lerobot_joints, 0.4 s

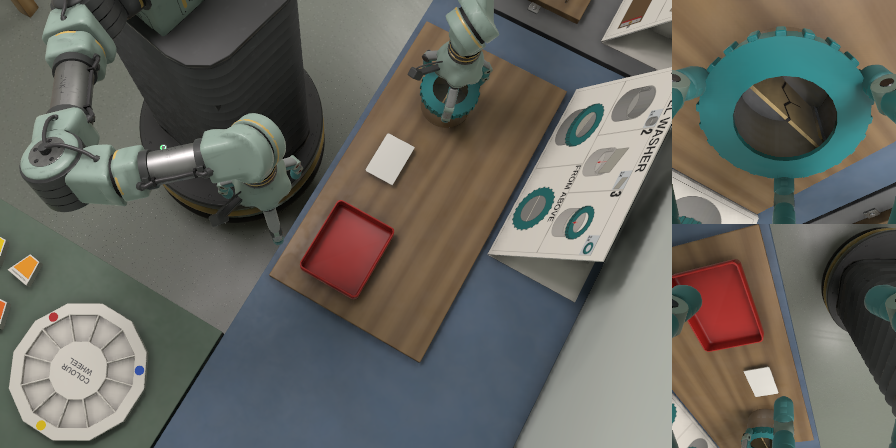R joints 117 44 -99 95 -112 122 40, 495 -253 250, -1 0 -100, -86 52 1, 120, tips 0 -68 146, 59 34 147, -59 34 147. L joints 105 32 -112 86 -103 92 -158, 560 194 89, 0 0 -100, -100 1 0, 107, tips 0 63 147, 53 -31 147, -52 -30 147. Torso joints 289. Base. Camera 835 -451 1397, -19 21 -96, 74 67 0
{"right_j1.pos": 116.8, "right_j2.pos": 43.8, "right_j3.pos": -98.5, "right_j4.pos": 94.8, "right_j5.pos": -111.9, "right_j6.pos": 122.0, "right_j7.pos": 40.0, "right_grip.pos": 84, "right_thumb_x.pos": 0.0, "right_thumb_y.pos": -68.4, "right_thumb_z.pos": 146.3, "right_index_x.pos": 58.7, "right_index_y.pos": 33.6, "right_index_z.pos": 146.7, "right_middle_x.pos": -58.7, "right_middle_y.pos": 33.6, "right_middle_z.pos": 146.7, "left_j1.pos": 104.6, "left_j2.pos": 31.6, "left_j3.pos": -112.4, "left_j4.pos": 85.6, "left_j5.pos": -103.4, "left_j6.pos": 91.5, "left_j7.pos": -157.5, "left_grip.pos": 76, "left_thumb_x.pos": 0.0, "left_thumb_y.pos": 63.2, "left_thumb_z.pos": 147.2, "left_index_x.pos": 53.1, "left_index_y.pos": -30.9, "left_index_z.pos": 147.1, "left_middle_x.pos": -52.4, "left_middle_y.pos": -30.2, "left_middle_z.pos": 147.0, "t1.pos": 289.5, "forward.pos": 0.0, "left.pos": 0.0, "turn_left.pos": 0.0}

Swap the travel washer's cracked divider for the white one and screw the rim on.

{"right_j1.pos": 116.6, "right_j2.pos": 43.7, "right_j3.pos": -98.6, "right_j4.pos": 94.5, "right_j5.pos": -111.9, "right_j6.pos": 121.9, "right_j7.pos": 40.0, "right_grip.pos": 85, "right_thumb_x.pos": 0.0, "right_thumb_y.pos": -67.7, "right_thumb_z.pos": 147.1, "right_index_x.pos": 59.1, "right_index_y.pos": 33.7, "right_index_z.pos": 146.6, "right_middle_x.pos": -59.1, "right_middle_y.pos": 33.7, "right_middle_z.pos": 146.6, "left_j1.pos": 102.3, "left_j2.pos": 32.0, "left_j3.pos": -109.9, "left_j4.pos": 85.3, "left_j5.pos": -106.1, "left_j6.pos": 92.9, "left_j7.pos": -135.7, "left_grip.pos": 65, "left_thumb_x.pos": 0.0, "left_thumb_y.pos": 28.0, "left_thumb_z.pos": 143.0, "left_index_x.pos": 8.0, "left_index_y.pos": -3.4, "left_index_z.pos": 136.0, "left_middle_x.pos": -8.8, "left_middle_y.pos": -5.2, "left_middle_z.pos": 136.1, "t1.pos": 290.3, "forward.pos": 0.0, "left.pos": 0.0, "turn_left.pos": 0.0}
